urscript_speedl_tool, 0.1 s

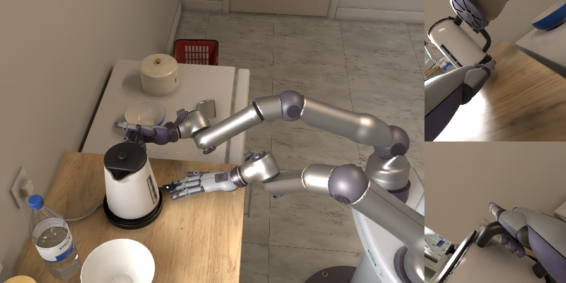R -252 1042 920, -45 -1 -90, -90 -1 45, 0, tips 71 105 87, 23 35 78, 5 30 74, -11 29 73. L -27 1247 910, -31 95 -2, 95 31 4, 32, tips 61 -114 81, 33 -159 106, 5 -167 114, -22 -160 106. Camera 2115, 0 73 68, 100 0 0

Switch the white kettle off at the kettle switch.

speedl(in_tool([0.000, 0.000, 0.000, 0.00, 0.00, 0.00]), a=5) # right
rq_move(255) # right
set_thumb([0.000, 0.000, 0.000]) # right
set_index([0.000, 0.000, 0.000]) # right
set_middle([0.000, 0.000, 0.000]) # right
set_ring([0.000, 0.000, 0.000]) # right
speedl(in_tool([-0.005, -0.021, -0.035, 0.00, 0.00, 0.00]), a=5) # left
rq_move(173) # left
set_thumb([0.000, 0.000, 0.000]) # left
set_index([0.000, 0.000, 0.000]) # left
set_middle([0.000, 0.000, 0.000]) # left
set_ring([0.000, 0.000, 0.000]) # left
